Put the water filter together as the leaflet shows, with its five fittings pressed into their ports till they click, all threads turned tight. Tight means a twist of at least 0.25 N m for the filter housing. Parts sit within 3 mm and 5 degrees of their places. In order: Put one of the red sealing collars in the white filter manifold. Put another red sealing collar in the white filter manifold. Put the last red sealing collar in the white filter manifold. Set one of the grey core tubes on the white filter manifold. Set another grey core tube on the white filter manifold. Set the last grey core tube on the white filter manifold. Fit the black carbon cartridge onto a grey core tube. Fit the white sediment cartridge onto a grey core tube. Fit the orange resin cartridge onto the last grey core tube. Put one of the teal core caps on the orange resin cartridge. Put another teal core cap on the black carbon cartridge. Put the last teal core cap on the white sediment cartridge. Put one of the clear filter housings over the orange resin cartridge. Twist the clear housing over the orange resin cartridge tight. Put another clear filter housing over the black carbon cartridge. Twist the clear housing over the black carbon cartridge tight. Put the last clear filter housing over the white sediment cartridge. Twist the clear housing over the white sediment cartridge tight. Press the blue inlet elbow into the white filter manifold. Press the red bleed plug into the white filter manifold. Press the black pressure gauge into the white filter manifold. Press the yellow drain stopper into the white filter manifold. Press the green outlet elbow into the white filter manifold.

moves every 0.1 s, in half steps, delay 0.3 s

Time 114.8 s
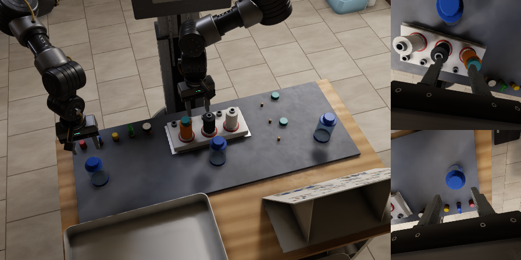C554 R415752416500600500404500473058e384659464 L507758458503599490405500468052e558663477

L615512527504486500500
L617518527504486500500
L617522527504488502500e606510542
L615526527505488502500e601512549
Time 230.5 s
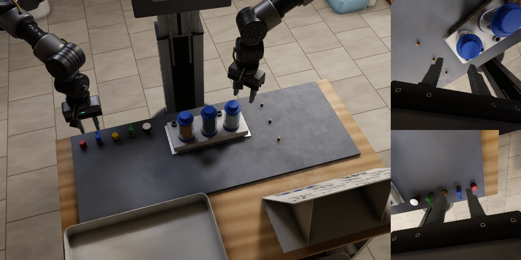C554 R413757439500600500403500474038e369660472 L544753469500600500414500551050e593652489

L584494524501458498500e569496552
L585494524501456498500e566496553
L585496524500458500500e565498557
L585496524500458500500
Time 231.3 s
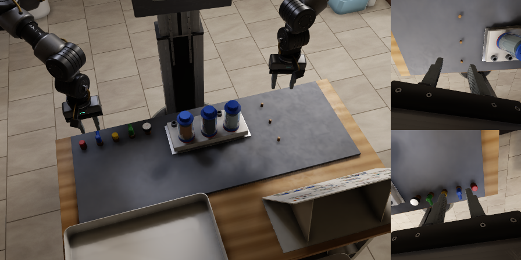C554 R413757439500600500403500474038e370660472 L577751478500600500400500497050e620652510

L539506511500480500500
L520504504500490500500
hold
hold
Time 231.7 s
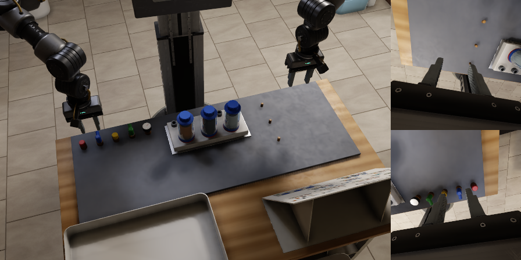C554 R413757439500600500403500474038e369660472 L589752482500600500403500475050e628657520

hold
hold
B497500505
B489500519
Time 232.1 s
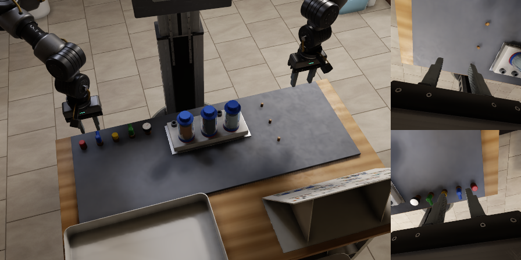C554 R413757439500600500403500474038e369660472 L590752482500600500404500474050e629657521

R501498503500498500500 L501498503 B478499537
R504494506 B469499551
L504496513 B465498555
R502494508 B469499549
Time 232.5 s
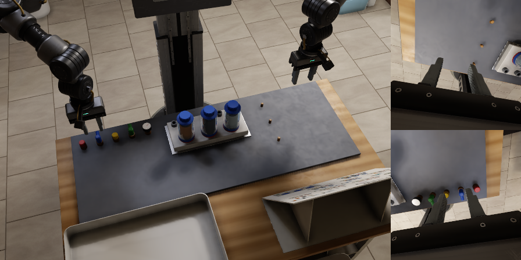C554 R419758439500600500405500469038e374660470 L593752491500600501405500469050e631657533

B477499536
B489500517
R494508488 L494502484
hold
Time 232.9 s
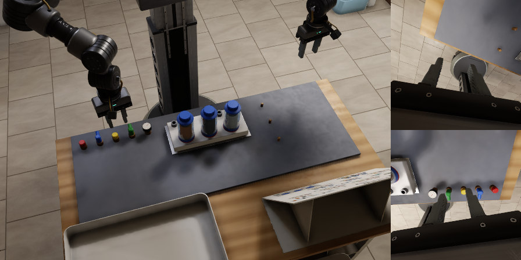C554 R437756446500600499410499456038e386660468 L602752521500600499410500456050e633657561

R500502497
hold
hold
hold
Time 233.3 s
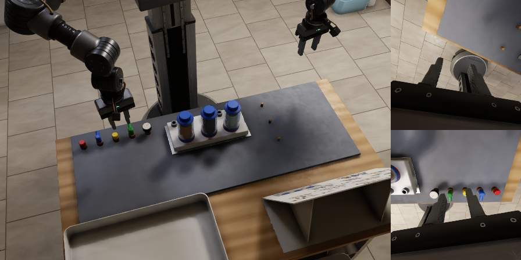C554 R437758444500600500411500455038e388660468 L602752521500600500411500455050e633657568

hold
hold
hold
hold
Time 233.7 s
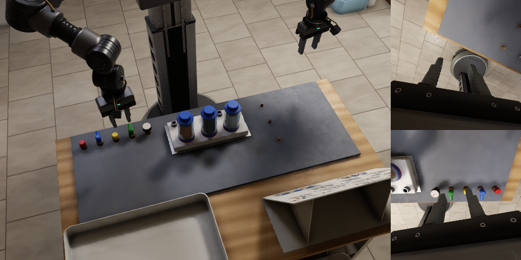C554 R438757445500600500411500454038e388660468 L602752523500600500411500455050e633657568

R480510511494504498500
R458524514487508494500e435532525
R434546520481514492500e405554540
R423558522478516489500
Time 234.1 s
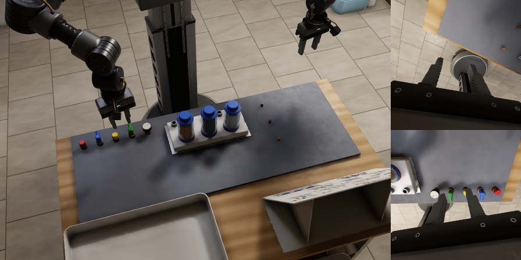C554 R438757445500600500411500455038e388660468 L602752523500600500411500455050e633657568

R419566524477516491500
R424566524477516491500
R429566523479516492500e414562569
R439562520480514493500
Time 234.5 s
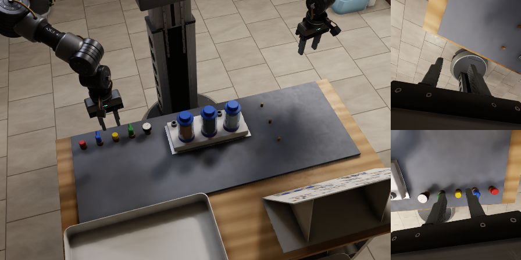C554 R425766449505599487407500463038e374668475 L602752522500600500411500455050e633657568

R451550514486510495500
R470534508490506497500
R485518504
hold
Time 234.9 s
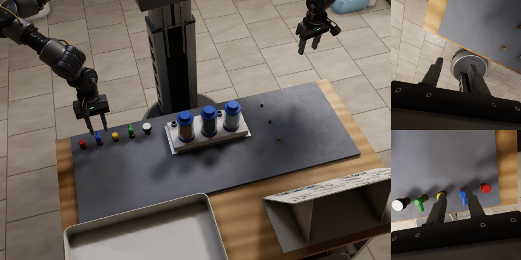C554 R411780453507596472404500473038e355681489 L602752523500600500411500455050e633657568

hold
hold
hold
hold
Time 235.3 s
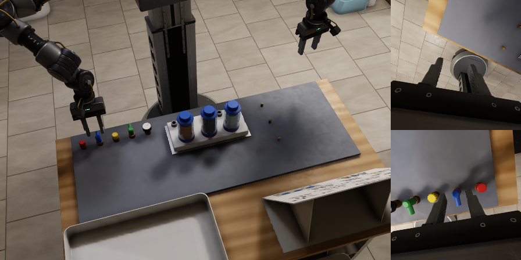C554 R409782453507595470403499474038e354682491 L602752523500600500411500455050e633657568

hold
R501500498
hold
hold
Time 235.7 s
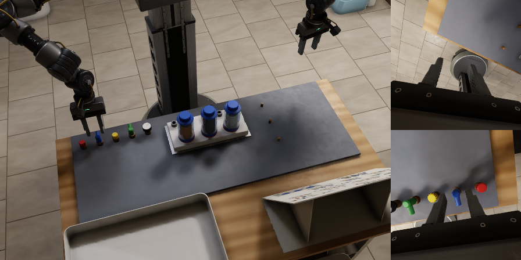C554 R409782454508595470403499474038e354682491 L602752523500600500411500455050e633657568

hold
R500518500
R501534498
R501542498
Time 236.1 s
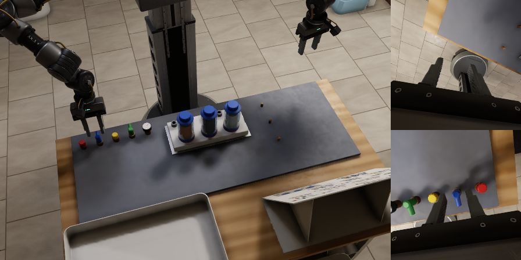C554 R409782453508595470403499474038e354682491 L602752523500600500411500455050e633657568

R501540498
R502532501
R499524502
R499512502
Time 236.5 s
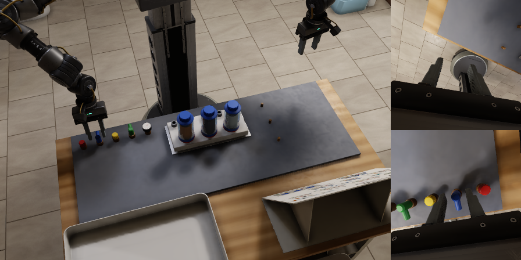C554 R410789453507595470403499474038e356685489 L602752523500600500411500455050e633657568

hold
hold
R500500500500500500462
hold
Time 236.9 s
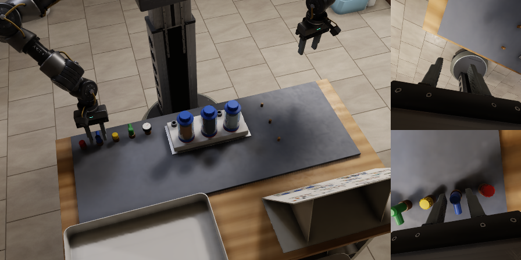C554 R409792453507595470403499474038e357687488 L602752523500600500411500455050e633657568

hold
hold
hold
hold
R502474501
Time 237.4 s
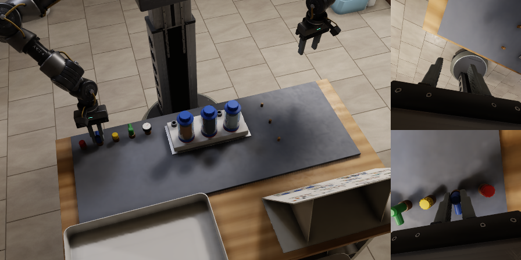C554 R409792453507595470403499474017e357687488 L602752523500600500411500455050e633657568

R508448503
R534430507
R564432514
R594442520
R609458523
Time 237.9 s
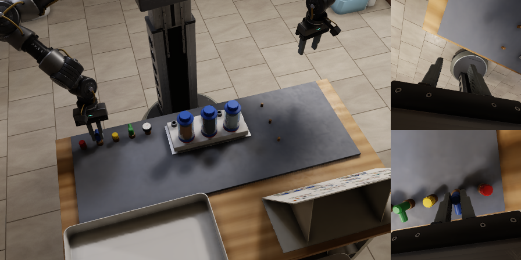C554 R410786453508595470403500474017e356684489 L602752523500600500411500455050e633657568

R617472525
R619480526
R620486529
R618490530
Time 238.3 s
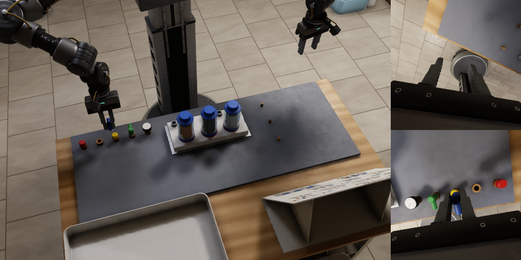C554 R425777457508595470403500474017e365681480 L602752523500600500411500455050e633657568

R620492529
R618494527
R618496527
R620498529
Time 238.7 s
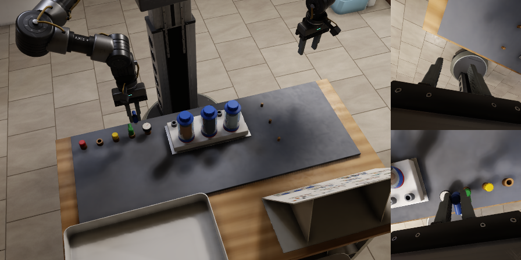C554 R451773463508595470403499474017e399679463 L602752523500600500411500455050e633657568

R618500527e650476496
R618502527e645478507
R618500527498498499500e635484517 Le500500500
R617506532e631488527
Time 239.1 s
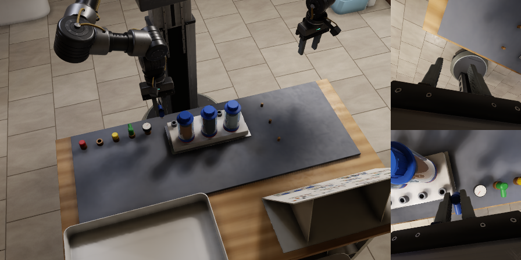C554 R471773467507595470403499474017e420679459 L602752523500600500411500455050e633657568

R618506527e626486533 Le500512507
R619502526e614492540
R615510528e602514543 Le497506505
R616504526e595512546
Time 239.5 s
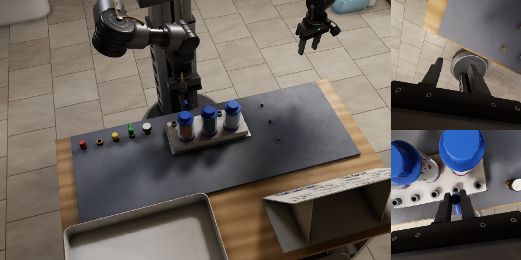C554 R497773473507595470404499473017e454674464 L602752523500600500411500455050e633656568

R609512526e590520549 Le497508505
R603508524e582516551
R577514520e560520540
R554508514e539512528
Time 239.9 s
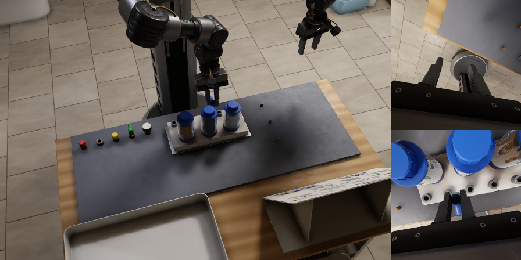C554 R520775478507595470404499473017e474677473 L602752523500600500411500455050e633656567

R525506506e520508514
Re507502505 Le498496499
hold
hold
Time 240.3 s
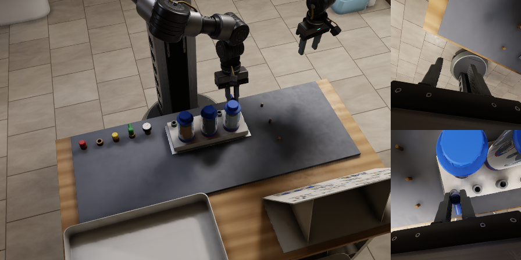C554 R533777482508595470404499473017e482680478 L602752523500600500411500455050e633657568

R499504502
R502506501
R500516500
R499526502
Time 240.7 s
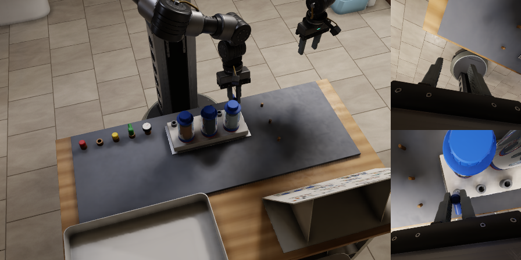C554 R534777482508595470404500473017e483680479 L602752523500600500411500455050e633657568

R497530500
R500530500
R500532500
R500530500
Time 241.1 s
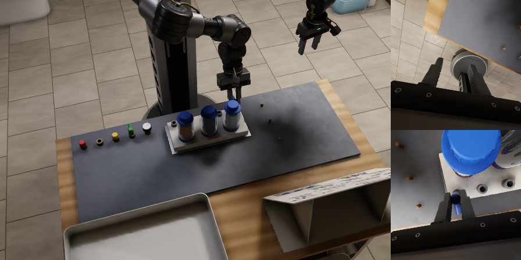C554 R534780482508595470404499473017e483682479 L602752523500600500411500455050e633657568

R499530502
R499534502
hold
R499534502
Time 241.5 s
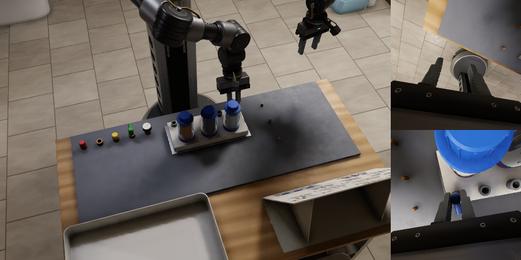C554 R534784482508595470404500473017e483685480 L602752523500600500411500455050e633657568

R499532502506500502500
hold
R499528502
R499520502
